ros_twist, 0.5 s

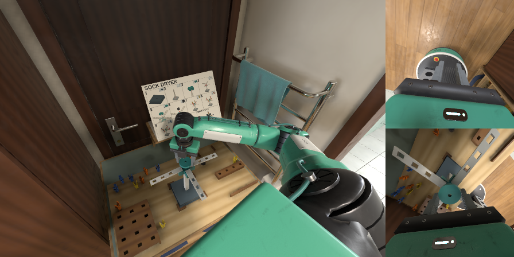R 496 -303 1067, 1 -1 -100, -80 -60 0, 55. L 5 401 704, 0 0 -100, 100 3 0, 30. Base. Head -38 42. Camera 118 -53 1658, 59 -46 -66, -61 -79 0

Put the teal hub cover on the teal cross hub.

right_twist: {linear: {x: -0.001, y: 0.001, z: -0.021}, angular: {x: 0.00, y: 0.00, z: 0.00}}
right_gripper: {position: 0.044}
left_twist: {linear: {x: 0.000, y: 0.000, z: 0.000}, angular: {x: 0.00, y: 0.00, z: 0.00}}
left_gripper: {position: 0.030}
cmd_vel: {linear: {x: 0.000, y: 0.000}, angular: {z: 0.000}}
head: {pan: 0.00, tilt: 0.00}
